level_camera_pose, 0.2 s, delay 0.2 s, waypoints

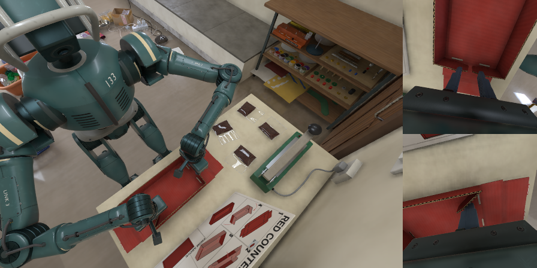R -154 736 68, -2 100 0, -74 -1 -67, 0. L -11 716 248, 2 100 -1, -67 2 75, 37. Base. Camera 779, 2 87 49, 100 -3 0
R462684267498600500426499433000 L497679312502600499433502575037 B500500500

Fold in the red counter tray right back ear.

R468684266499600501427500432000 L497681312501600500434501575039 B499500500
